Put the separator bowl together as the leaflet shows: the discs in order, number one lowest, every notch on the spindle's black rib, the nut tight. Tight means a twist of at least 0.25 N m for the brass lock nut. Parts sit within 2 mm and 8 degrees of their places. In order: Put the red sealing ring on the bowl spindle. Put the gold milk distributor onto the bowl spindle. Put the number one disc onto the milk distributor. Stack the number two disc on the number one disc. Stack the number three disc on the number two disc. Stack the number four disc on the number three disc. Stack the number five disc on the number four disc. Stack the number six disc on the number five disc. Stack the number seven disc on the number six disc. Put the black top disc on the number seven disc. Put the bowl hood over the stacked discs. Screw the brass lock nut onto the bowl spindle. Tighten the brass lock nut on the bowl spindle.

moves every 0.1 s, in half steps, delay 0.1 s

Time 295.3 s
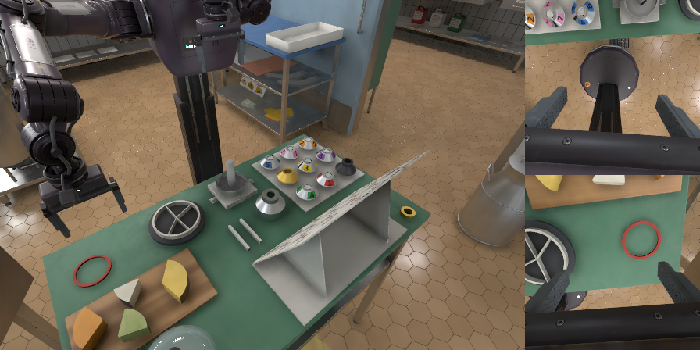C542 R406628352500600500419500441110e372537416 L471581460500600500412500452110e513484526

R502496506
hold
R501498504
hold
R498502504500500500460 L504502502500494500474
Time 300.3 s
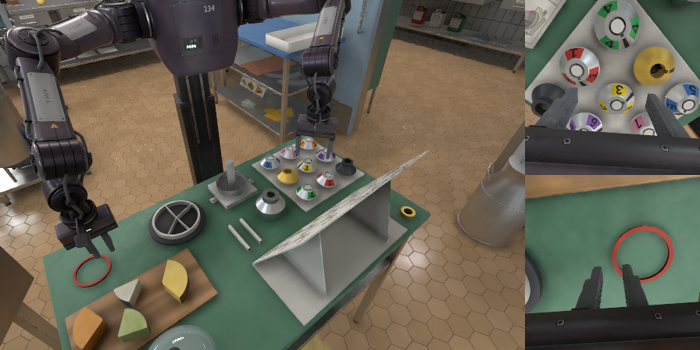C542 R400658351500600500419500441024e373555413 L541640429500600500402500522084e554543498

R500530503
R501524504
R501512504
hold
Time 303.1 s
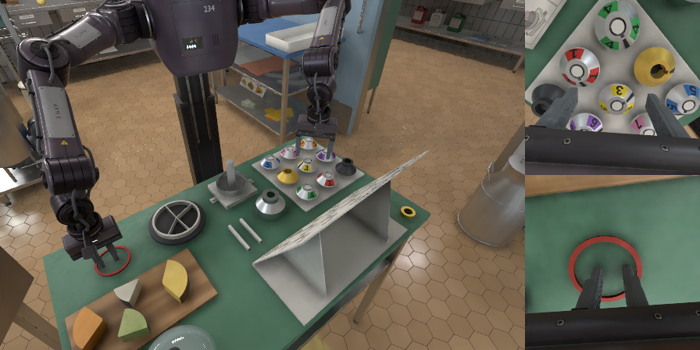C542 R400666350500600500419500441024e376560412 L541640429500600500402500522084e554543498

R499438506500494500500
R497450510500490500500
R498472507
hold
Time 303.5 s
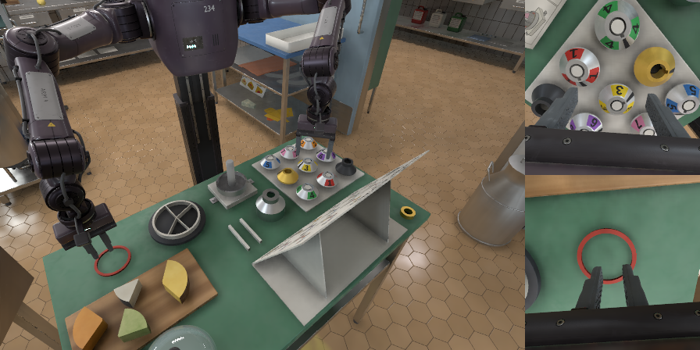C542 R400655350500600500422500437024e372554414 L541640429500600500402500522084e554543498

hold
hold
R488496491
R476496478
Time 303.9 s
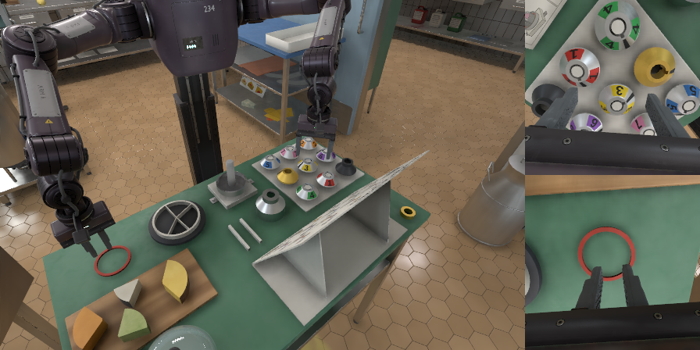C542 R400654350500600500423500437024e372554414 L541640429500600500402500522084e554543498

R475496477
R480498480
R488498491500502500500
hold
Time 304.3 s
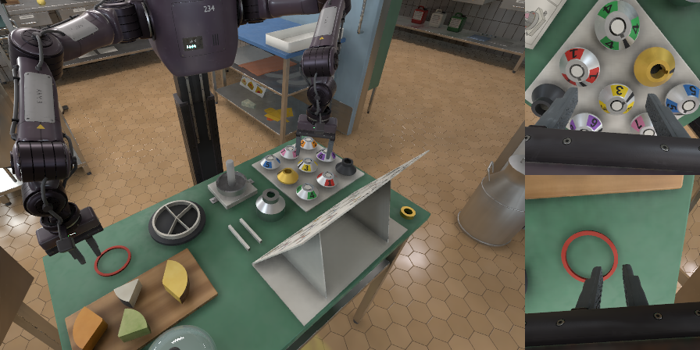C542 R395654345500600500423500437024e375555412 L541640429500600500402500522084e554543498

hold
hold
hold
R500528503
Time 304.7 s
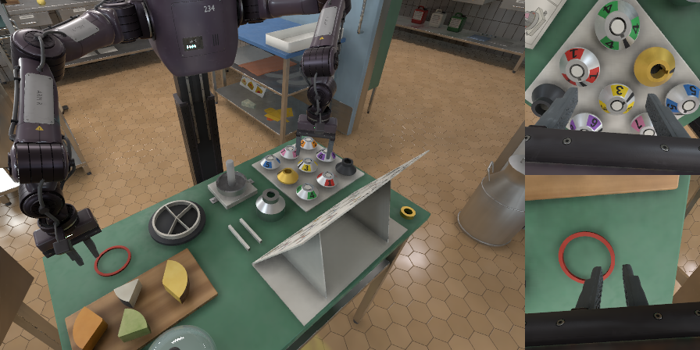C542 R394654344500600500422500437024e376555412 L541640429500600500402500522084e554543498

R500556503
R501556504
R501540504498500501500
R501520504
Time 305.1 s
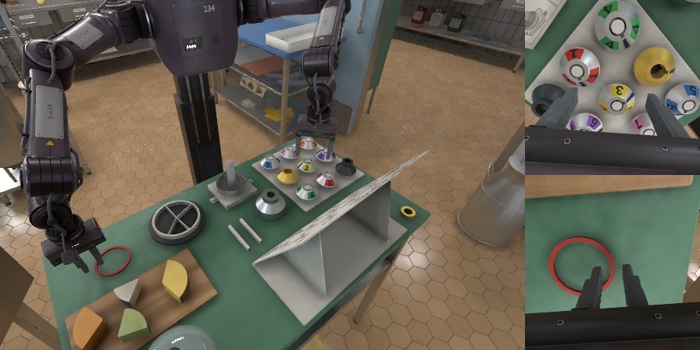C542 R394663344500600500422500437024e379562412 L541640429500600500402500522084e554543498

hold
R499496506
R499496506500500500476
hold
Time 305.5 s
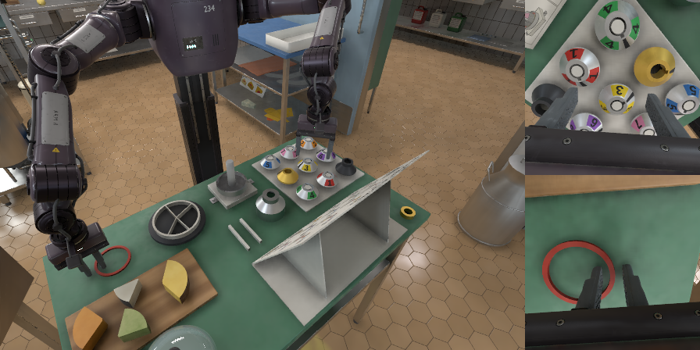C542 R394666344500600500422500437024e380563412 L541640429500600500402500522084e554543498

hold
hold
hold
hold
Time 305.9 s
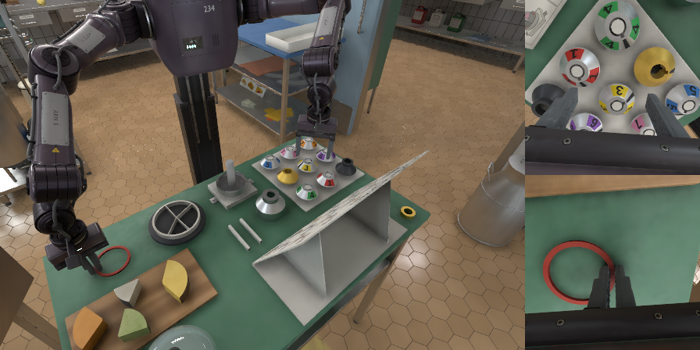C542 R394666344500600500422500437006e381563412 L541640429500600500402500522084e554543498

hold
hold
R501476504
R501452504
R500422507
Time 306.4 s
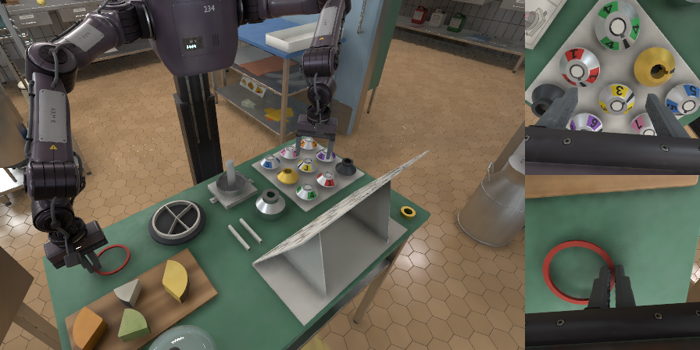C542 R394663344500600500422500437006e380562412 L541640429500600500402500522084e554543498

R508404514
R535412536500496500500
R563432560500494500500
R582452574501494502500
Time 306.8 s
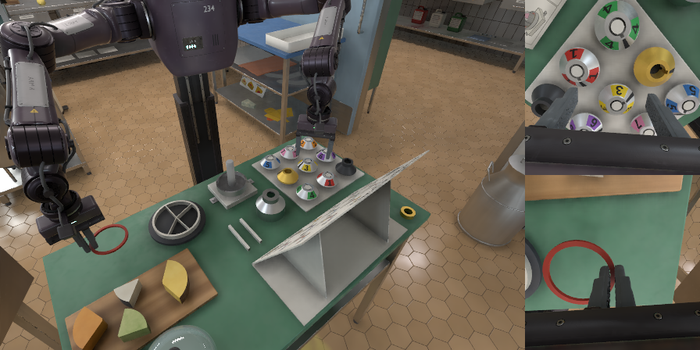C542 R402643351500600499424499436006e369550415 L541640429500600500402500522084e554543498

R591464579501492502500e501480502
R593470582502492499500e513478497
R593470582502492499500e522474496
R593472582502492499500e534478492
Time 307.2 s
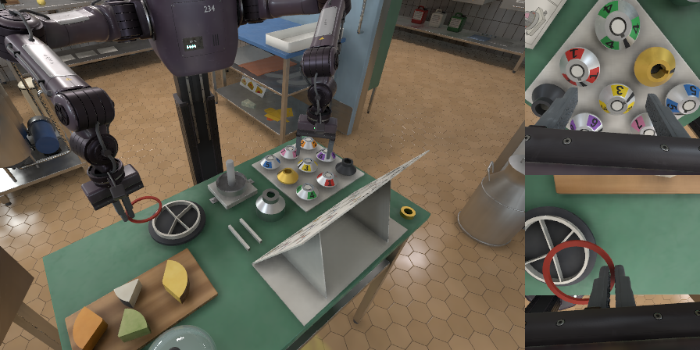C542 R420637366500600499427499432006e368546415 L541640429500600500402500522084e554543498

R592472581500492500500e541474491
R592470581500492500500e550466492
R590470582502492499500e557474492
R593474582502492499500e568472493
